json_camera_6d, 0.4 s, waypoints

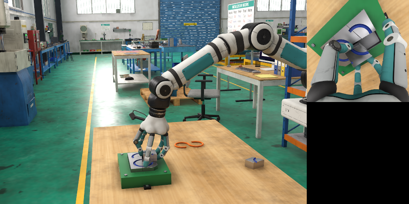R -10 188 1227, -15 95 27, 98 10 18, 48, tips 0 -33 147, 90 -29 145, 19 25 146, -19 25 147, -89 -29 145. Base. Camera 520, -2 -98 -21
{"arm": {"position": [-0.010, 0.188, 1.227], "rotation": [-0.144, -0.295, 0.945, 0.979, 0.098, 0.179], "gripper": 0.048, "thumb": [0.000, -0.033, 0.147], "index": [0.090, -0.029, 0.145], "middle": [0.019, 0.025, 0.146], "ring": [-0.019, 0.025, 0.147], "little": [-0.089, -0.029, 0.145]}, "base": [0.000, 0.000, 0.000]}

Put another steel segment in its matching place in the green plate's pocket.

{"arm": {"position": [-0.014, 0.196, 1.225], "rotation": [-0.145, -0.295, 0.945, 0.979, 0.099, 0.181], "gripper": 0.033, "thumb": [0.000, -0.012, 0.138], "index": [0.089, -0.029, 0.145], "middle": [0.021, 0.011, 0.141], "ring": [-0.019, 0.009, 0.141], "little": [-0.089, -0.029, 0.145]}, "base": [0.000, 0.000, 0.000]}
